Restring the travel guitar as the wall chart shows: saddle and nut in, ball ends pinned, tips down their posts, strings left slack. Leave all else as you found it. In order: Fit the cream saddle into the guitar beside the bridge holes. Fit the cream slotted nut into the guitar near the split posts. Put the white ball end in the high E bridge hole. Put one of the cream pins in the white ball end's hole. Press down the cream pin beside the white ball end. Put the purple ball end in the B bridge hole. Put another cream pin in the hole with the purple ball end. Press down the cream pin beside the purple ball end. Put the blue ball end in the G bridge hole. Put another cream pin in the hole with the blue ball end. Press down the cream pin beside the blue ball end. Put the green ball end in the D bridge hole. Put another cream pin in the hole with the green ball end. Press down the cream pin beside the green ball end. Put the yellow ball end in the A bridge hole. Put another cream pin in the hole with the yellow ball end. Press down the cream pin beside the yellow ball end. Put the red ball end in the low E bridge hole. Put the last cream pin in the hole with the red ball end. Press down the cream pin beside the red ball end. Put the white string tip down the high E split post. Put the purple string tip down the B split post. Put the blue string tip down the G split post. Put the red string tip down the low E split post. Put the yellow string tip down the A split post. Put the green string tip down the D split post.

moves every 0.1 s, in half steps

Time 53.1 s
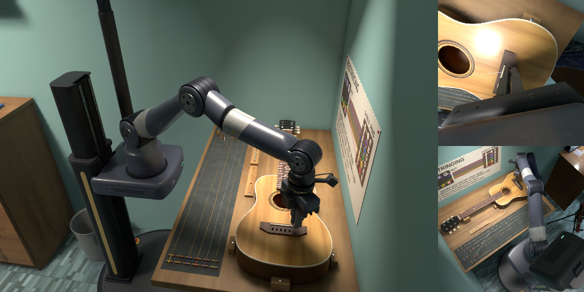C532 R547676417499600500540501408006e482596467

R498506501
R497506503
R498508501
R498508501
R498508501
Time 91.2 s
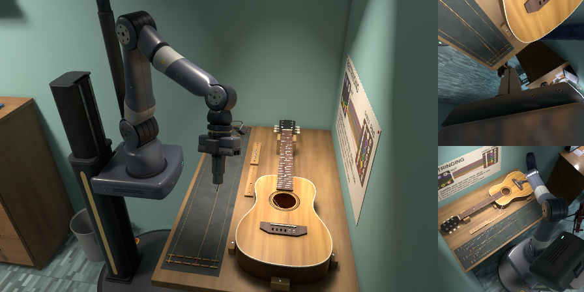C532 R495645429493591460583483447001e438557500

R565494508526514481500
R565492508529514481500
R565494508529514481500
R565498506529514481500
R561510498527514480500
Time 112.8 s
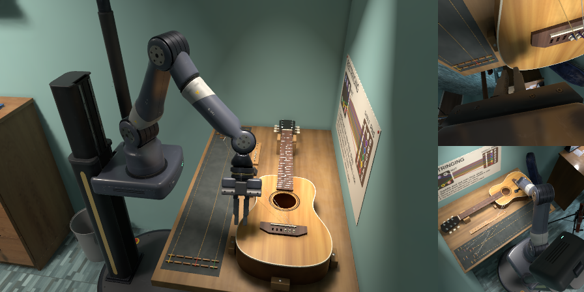C532 R507675418492581442599498485013e461568486

R446522495464494504500
R446522495464496507500
R448522494465496506500
R451522494464496504500
R455522496467496504500
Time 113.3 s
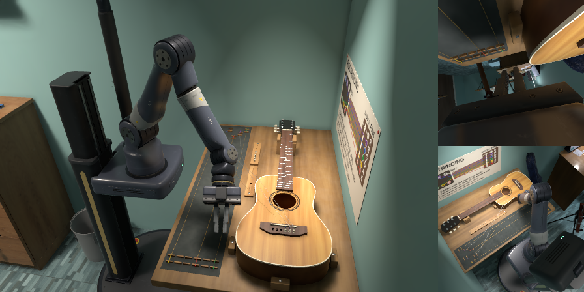C532 R494681417493560420599499490013e466572485

R469528495476496502500
R481534493484496500500
R491540492491498502500
R496542493
R499534493
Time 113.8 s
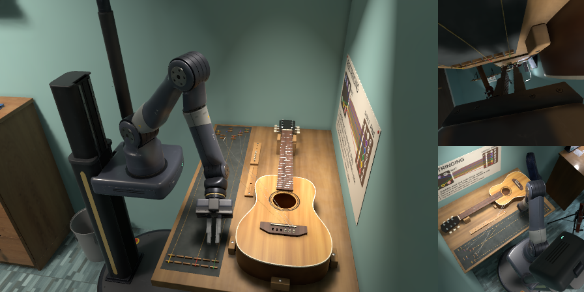C532 R488692415494546411600500493013e476582477

R499520496
R499508498
R500502500
hold
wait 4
R499500498
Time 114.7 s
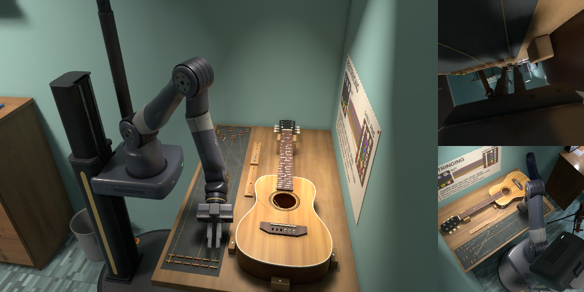C532 R488695415494546411600500493013e478585476

hold
hold
hold
R500502494
R500506487499500498496
R500512479
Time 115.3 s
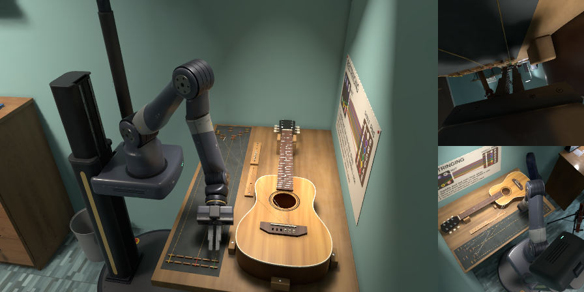C532 R488696412494545411600499493009e478586475

R501516476500502500500
R501516476
R499516483
R499510490
R499506496
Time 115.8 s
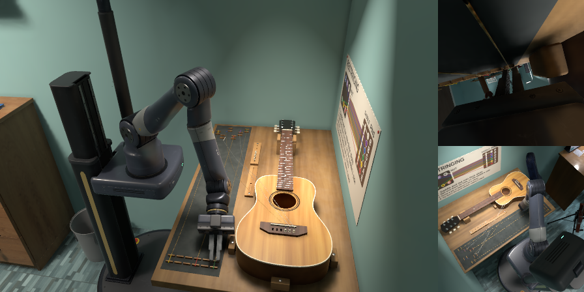C532 R489700407493545411600500492009e479590470

hold
hold
R498500501500500500491
hold
hold
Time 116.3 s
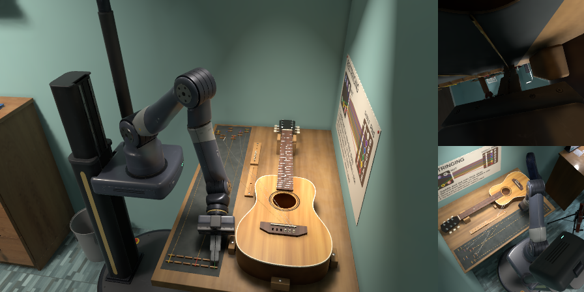C532 R489700407493545411600500492001e479591470

hold
hold
hold
R498492501
R498482504502500499500
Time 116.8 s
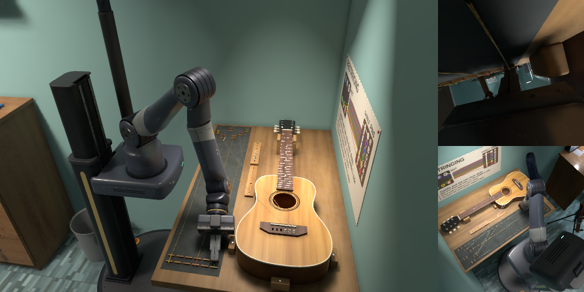C532 R489699407493545411600499492001e479590470

R501462510506502495500
R503442516510506494500
R507422523515508490500
R506412529521510488500
R507404530522512486500
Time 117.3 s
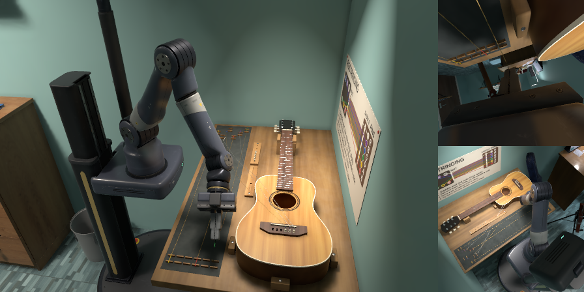C532 R490680413492558419599492485001e466573481

R509402532522512486500
R509404532522512486500
R509404532524512485500
R510406531524512485500
R512414527522514486500
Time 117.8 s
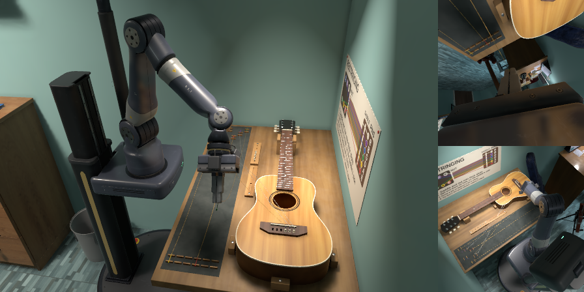C532 R492656421493573432595484473001e443559498

R518434521525514487500
R524456516527514485500
R529476510528516484500
R534490506528516484500
R535494504530516483500
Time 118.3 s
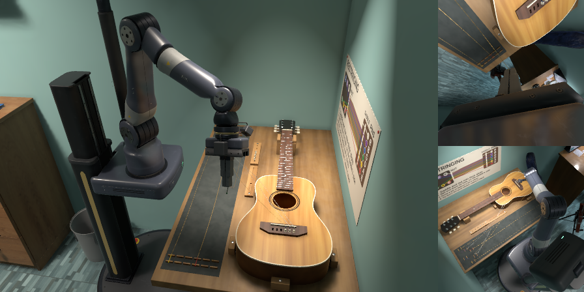C532 R500645426497589454587480456001e440558499

R536494506530516483500
R536494506527514482500
R536494506527514482500
R536492506530516483500
R538496505528514484500
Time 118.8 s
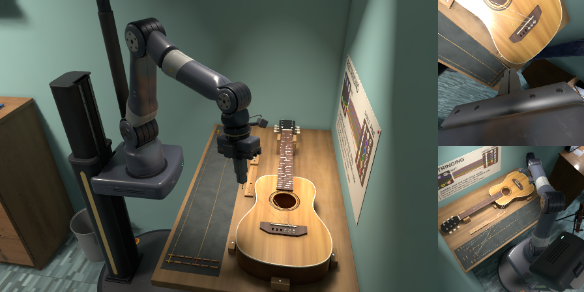C532 R511643427508598482575482436001e445560493

R538512499527514482500
R542528494529516481500
R544548487529516481500
R545562483527514482500
R546566480527514482500
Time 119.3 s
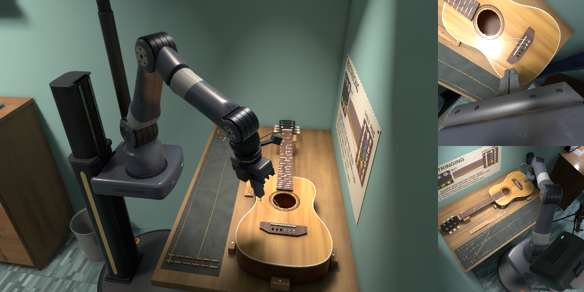C532 R522653425522597504564488424001e453567480

R546566480527516482500
R544566478527516482500
R541562481526514484500
R534554484520510486500
R525542492511506491500
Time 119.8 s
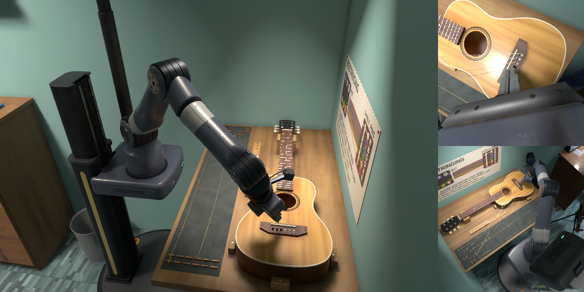C532 R535672419538589523552500414001e462581465

R513528497505504496500
R504514499
hold
R498500501
hold
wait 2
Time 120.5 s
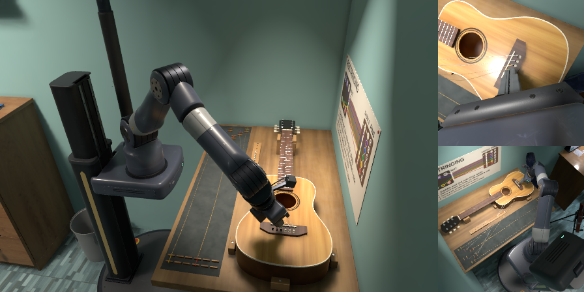C532 R536675419539589524551501414001e464584462

R498502501
R498504501
R498508501
R498510501
R498510501
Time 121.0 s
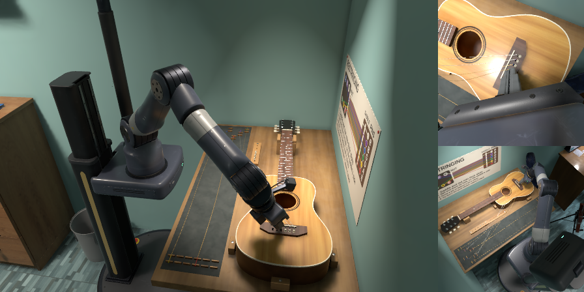C532 R536678419539589524551501414001e465584462

R498508501
R498508501
R498510501
R497512500
R498512501
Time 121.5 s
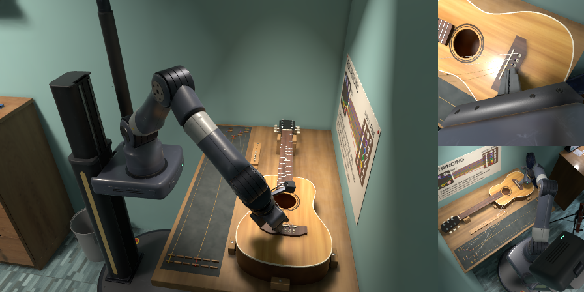C532 R536680419540589524551501414001e465585461

R498512501
R498512501
R498514501
R498514501
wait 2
R500500500500500500500
hold
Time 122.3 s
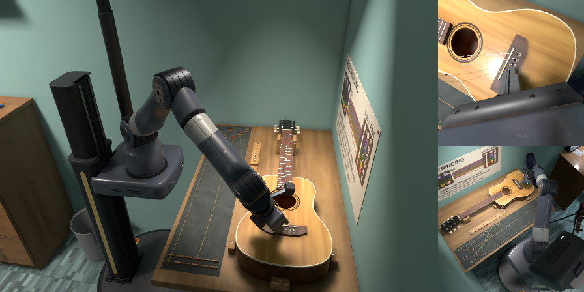C532 R536681419540588524551501414001e466586461

hold
hold
R498498501
hold
hold
hold
R498498501500500500510
R498498501500500500507
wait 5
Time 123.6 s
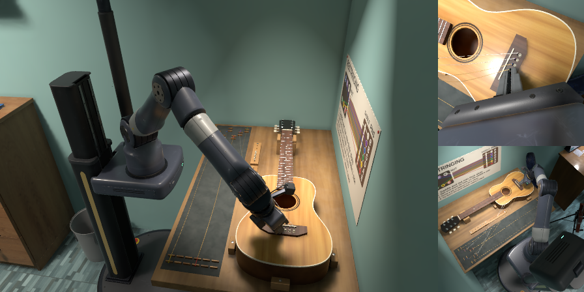C532 R536681419540589524551501414005e465586461

R498496501
R498492501
R498478504498500501500
R498462510498500504510
R498458525495502509500
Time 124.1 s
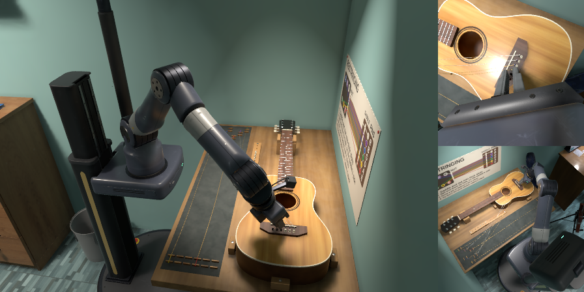C532 R536676420538590523550501414015e465584463

R498464544491506518500
R497472565488506523500
R496480579487506524500
R497490589488506520500
R495500596493504514500
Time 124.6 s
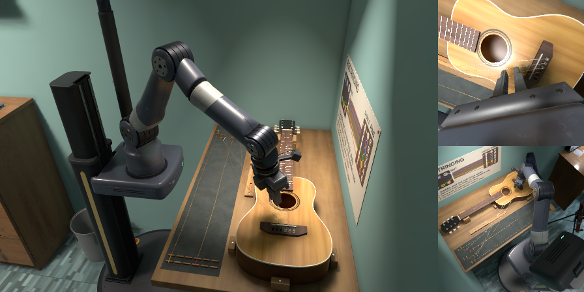C532 R536670440521597511545500411015e464574478

R493508600496502511500
R491512601496502508500
R493514603498502507500
R493512603498502507500
R493512603498502507500
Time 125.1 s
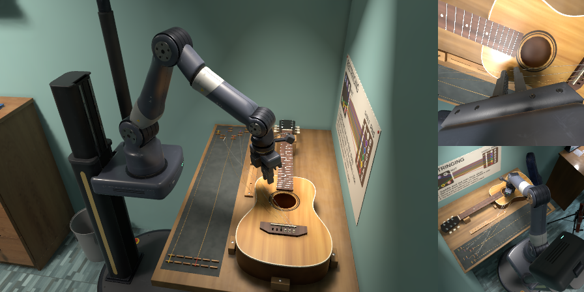C532 R534674469514599507543501410015e463567492

R493512603498500507500
R493514603497502505500
R493512603497502505500
R491512601498502507500
R493514603498502507500
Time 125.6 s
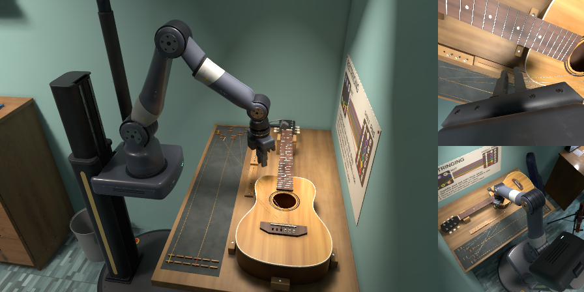C532 R532677494508600504542500409015e463565505

R493512603498500507500
R493512603498500507500
R493512600498502507500
R494514599500502506500
R495518588500502506500
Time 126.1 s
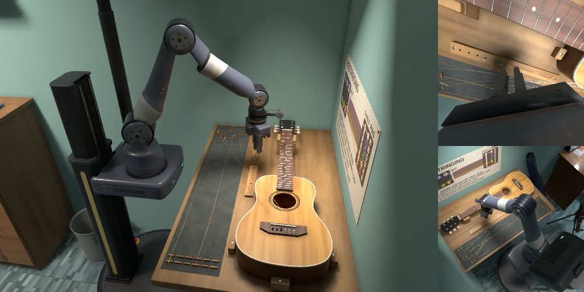C532 R531682525502600501540500408015e466566517

R498520572
R502524558
R505528546500500500500
R502530537
R504528533
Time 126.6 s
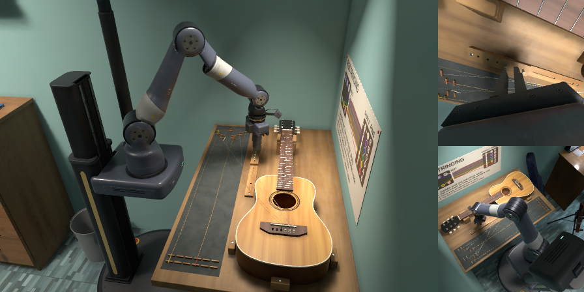C532 R532689539500600500540500408015e472571525

R503520526
R501512517
R499504508
hold
hold
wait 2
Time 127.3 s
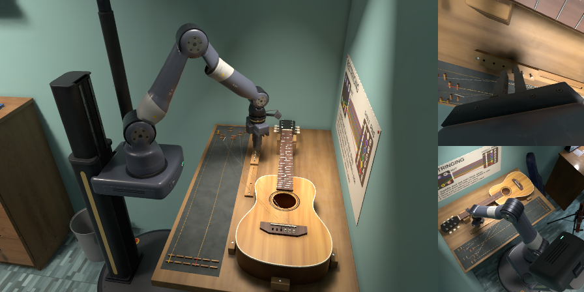C532 R532692543500600500540500408015e474573528

R499500496
hold
hold
hold
R497502497
R497508497500500500497
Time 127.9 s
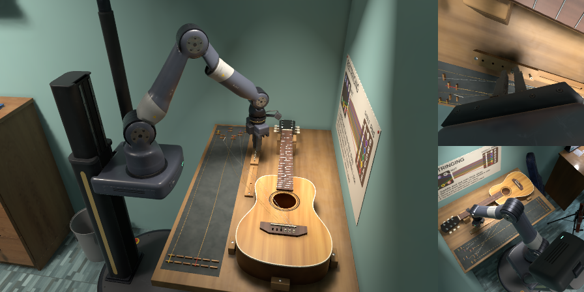C532 R532693543500600500540500408015e475573527

R499512498
R499514498
R499510498
R499506498
R499502498
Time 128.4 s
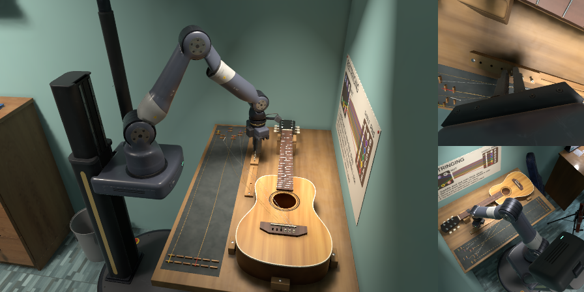C532 R532696543500600500540500408012e476575528

hold
R499498498500500500488
hold
hold
hold
hold
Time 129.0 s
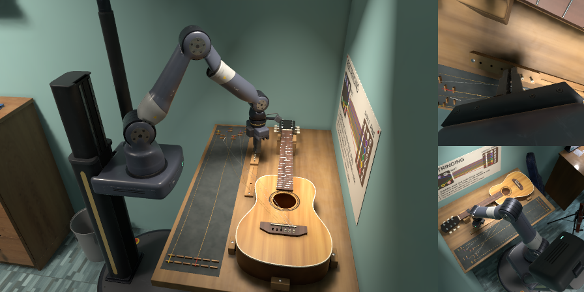C532 R533696543500600500540500408006e476575528

hold
R497490497
R497476497
R498458491
R499442483
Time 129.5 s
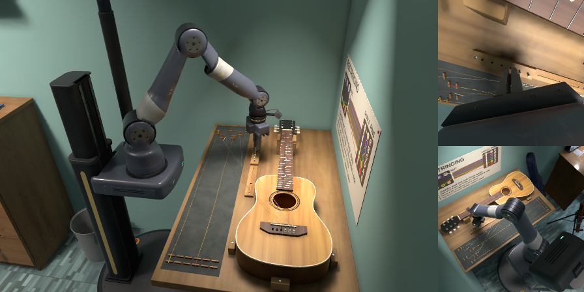C532 R532689541500600500540500408006e474572527

R499432462
R499430440
R501436423
R500446413
R501464405
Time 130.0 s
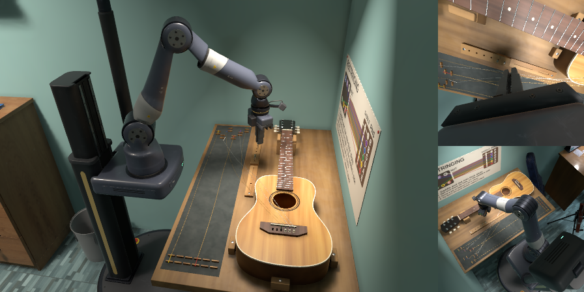C532 R533673523500600501540500408006e464565518

R505478397500500500500
R508488394
R505490394
R504492392
R505492391
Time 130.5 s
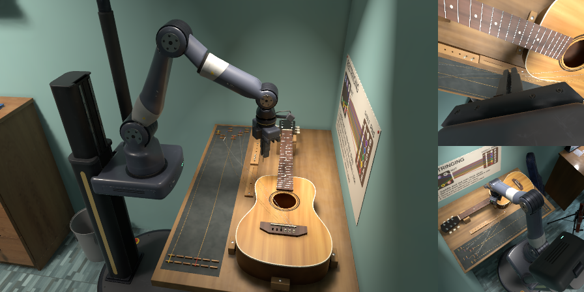C532 R535670493500600501540501408006e464565507

R505492391
R505492391
R506492393
R506492393
R505490391499500498500
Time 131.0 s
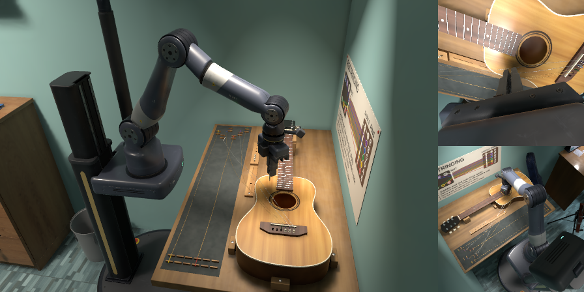C532 R537668464500600501540501408006e467569495

R504490392
R505492394
R505494394
R505498394
R503502395
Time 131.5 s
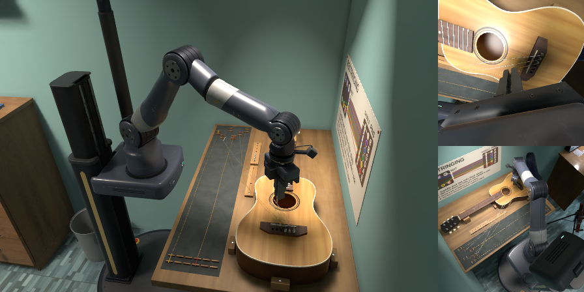C532 R538666434500600501540501408006e471577480

R501512405
R501520421
R500528448
R499530474
R499524493
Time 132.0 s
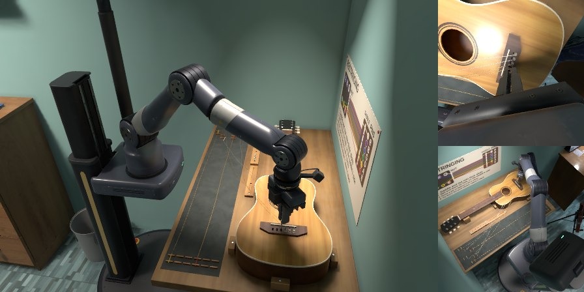C532 R539672419500600501540501408006e475587469

R497516500
R498508501
hold
hold
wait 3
R498498504
